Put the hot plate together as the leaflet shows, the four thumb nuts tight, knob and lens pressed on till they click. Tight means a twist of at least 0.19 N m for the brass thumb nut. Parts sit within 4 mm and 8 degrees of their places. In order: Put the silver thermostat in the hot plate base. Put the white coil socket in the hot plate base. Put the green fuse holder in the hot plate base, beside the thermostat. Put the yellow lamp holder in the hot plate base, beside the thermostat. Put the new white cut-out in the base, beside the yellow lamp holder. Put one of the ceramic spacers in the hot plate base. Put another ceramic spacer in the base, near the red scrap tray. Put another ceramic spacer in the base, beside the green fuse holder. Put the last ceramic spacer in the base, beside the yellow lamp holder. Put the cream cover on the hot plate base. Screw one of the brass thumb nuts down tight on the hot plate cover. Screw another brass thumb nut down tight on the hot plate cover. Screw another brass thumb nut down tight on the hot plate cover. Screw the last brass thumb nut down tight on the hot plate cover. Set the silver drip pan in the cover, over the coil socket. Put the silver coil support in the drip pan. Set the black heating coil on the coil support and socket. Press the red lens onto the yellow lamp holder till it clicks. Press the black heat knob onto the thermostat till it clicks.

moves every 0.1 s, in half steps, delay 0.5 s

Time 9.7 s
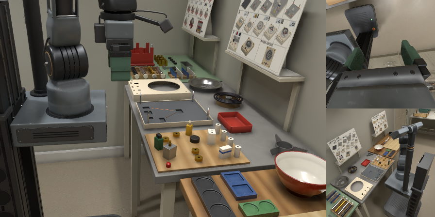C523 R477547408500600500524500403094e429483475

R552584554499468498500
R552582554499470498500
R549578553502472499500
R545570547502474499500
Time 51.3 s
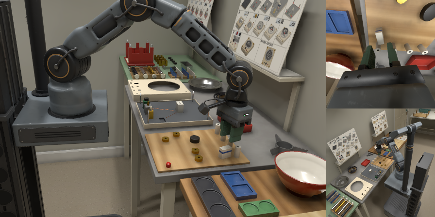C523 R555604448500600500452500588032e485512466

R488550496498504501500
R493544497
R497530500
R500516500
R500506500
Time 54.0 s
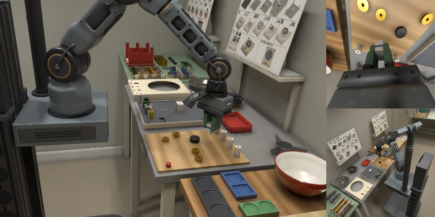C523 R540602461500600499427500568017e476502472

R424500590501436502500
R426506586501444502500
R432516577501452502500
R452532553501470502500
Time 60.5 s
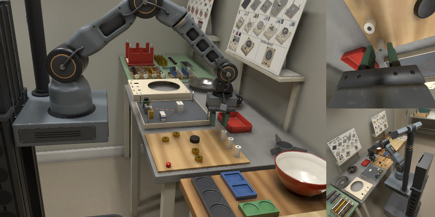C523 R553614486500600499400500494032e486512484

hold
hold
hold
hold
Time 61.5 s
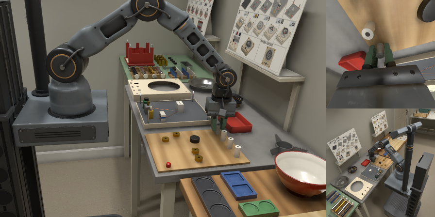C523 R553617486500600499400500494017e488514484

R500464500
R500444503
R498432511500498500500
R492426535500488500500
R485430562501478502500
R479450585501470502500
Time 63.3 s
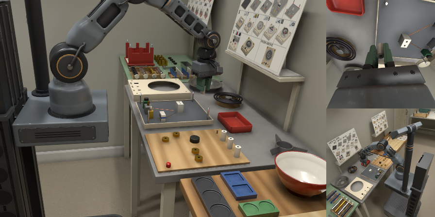C523 R542595531500600499417499445017e474504503

R499518508
R498512501
hold
R500500500
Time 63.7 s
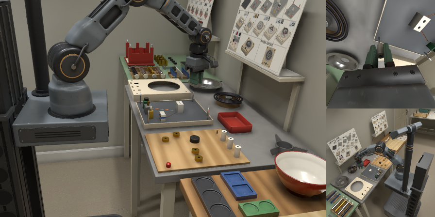C523 R537595550500600499429499429017e473506512

hold
hold
hold
R502506499
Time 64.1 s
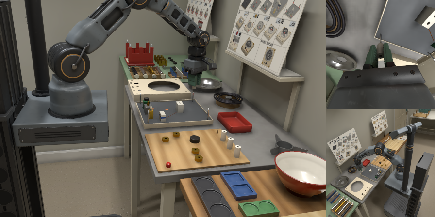C523 R536598553500600499431499428017e474508514

R502512499
R502514499
R500512500500500497500
R500510500
R500508500
R500508500
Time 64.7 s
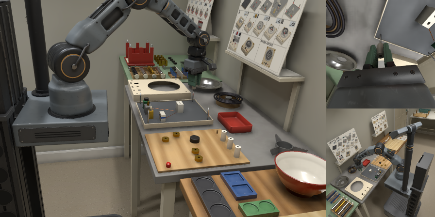C523 R536599553500600500431500428017e474509514

hold
hold
hold
R500512500
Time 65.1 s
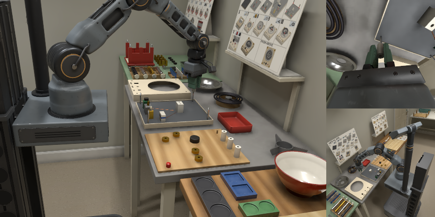C523 R536601553501600500431500428017e475509514

R500528500
R499544498
R499548498
R499542498
R500528500500500500515
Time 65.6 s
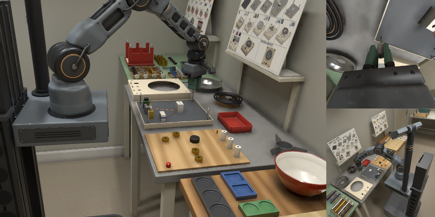C523 R536602553501600500431500428017e475510514

R500514500500500500510
hold
hold
hold
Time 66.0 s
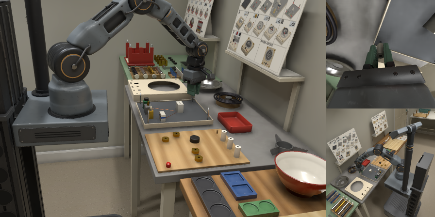C523 R536610553501600500431500428017e477513516

hold
hold
hold
R500466500
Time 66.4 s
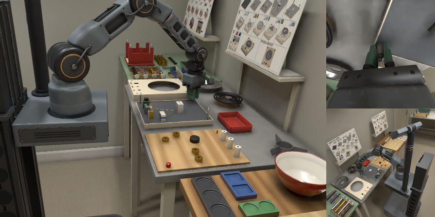C523 R536614553501600500431500428017e479515516

R502434496500502500505
R507418475500504500500
R513428449500506500500
R521452422500510500500
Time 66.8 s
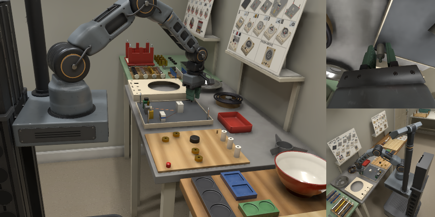C523 R536614553501600500431500428027e479515516

R525476400498516501500
R528494390500518503500
R530498389500518500500
R528500390500516500500
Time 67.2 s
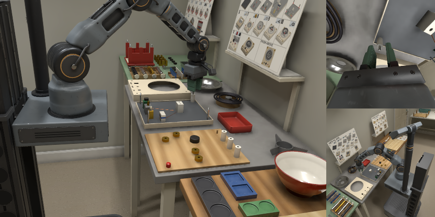C523 R537601550501600500430500429027e476510513

R527500388500516500500
R527500388500516500500
R527500388498518501500
R526500391498518501500
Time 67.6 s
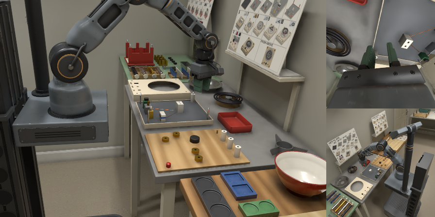C523 R542597529500600500422500437032e475504503

R526502391500516500500
R526504394499514498500
R524510402497512500500
R517522434498508501500
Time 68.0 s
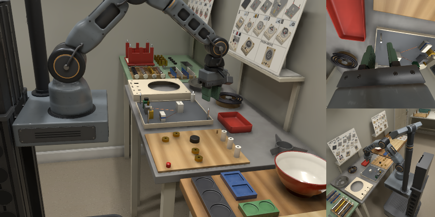C523 R548597506500600500415500447032e477503493

R508534465500504500500
R504532488
R500524497
R500512500
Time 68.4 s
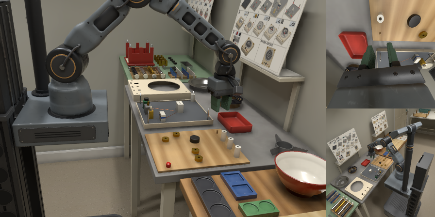C523 R553597483500600500410500457032e480505483

hold
hold
hold
hold
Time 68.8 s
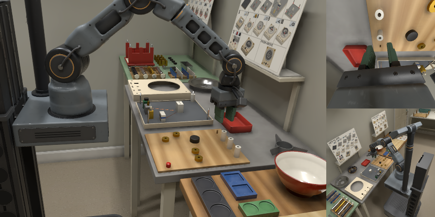C523 R555603476500600500408500460032e484509479

R502514496
R503530490
R504546488
R505550489
R503544493
R502530496
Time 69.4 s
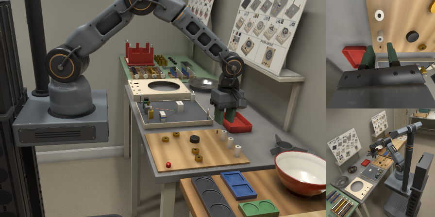C523 R555604476500600500408500460032e484509479

R500514500
hold
R500500500
R500500500500500500468
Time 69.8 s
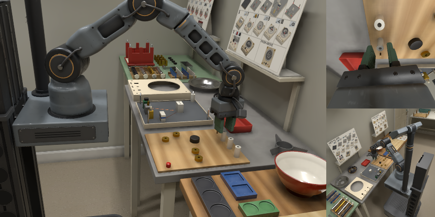C523 R556613474500600500408500460032e488514478

R500500500
hold
hold
hold
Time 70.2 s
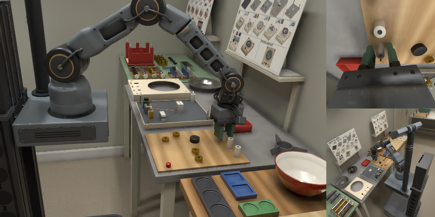C523 R556617474500600500408500460032e489516478

hold
hold
hold
R500482500
R500464500
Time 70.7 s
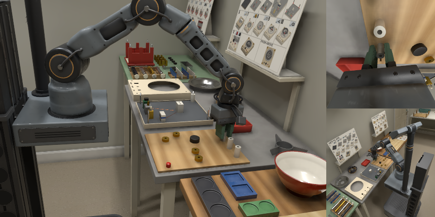C523 R556617474500600500408500460017e489516478

R500442503
R499430508500496500500
R492422535498486501500
R483426563498474501500
R476448588500468500500
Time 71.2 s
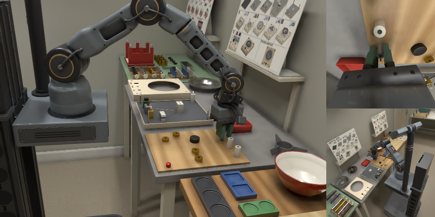C523 R556616474500600500408500460017e489515478

R473474602500466500500
R473492604501468502500
R474500599501470502500
R478506577501478502500
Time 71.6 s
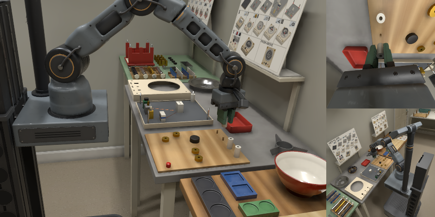C523 R555602476500600500410500456017e483508480

R486512554500486500500
R494518526
R499520508
R500512500
